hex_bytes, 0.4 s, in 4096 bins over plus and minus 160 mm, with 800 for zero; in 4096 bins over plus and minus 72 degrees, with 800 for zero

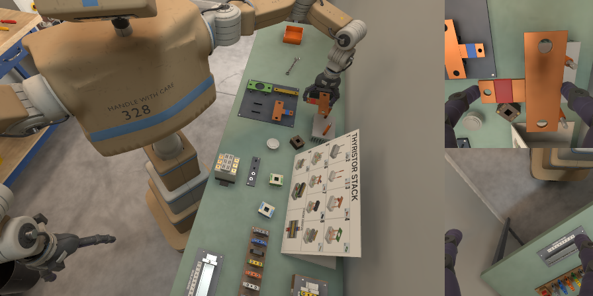R -347 628 66, 0 100 0, 82 0 57, 126, tips 0 -74 146, 0 74 147. L 408 763 697, -1 100 -1, 96 0 -28, 90, tips 0 56 146, 0 -51 147. Base. Camera 918, 0 86 52, 100 1 0

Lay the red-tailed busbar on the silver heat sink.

80080080080080080000080080080080080080070A9528237FC80C800675800800800800800800800800800
